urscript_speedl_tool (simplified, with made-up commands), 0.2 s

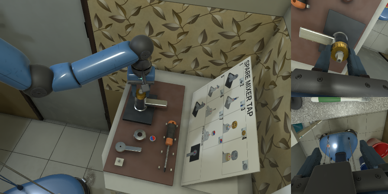R -130 644 10, 0 100 0, -16 0 -99, 94. L 1 666 527, 0 100 0, -100 0 2, 39. Base. Camera 786, 2 80 60, 100 -3 0

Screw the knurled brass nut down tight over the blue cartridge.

right: speedl(in_tool([0.000, 0.000, 0.000, 0.00, 0.00, 0.00]), a=5)
right: rq_move(0)
left: speedl(in_tool([0.000, 0.000, 0.000, 0.01, 0.00, 2.23]), a=5)
left: rq_move(161)
set_base([0.000, 0.000, 0.00])
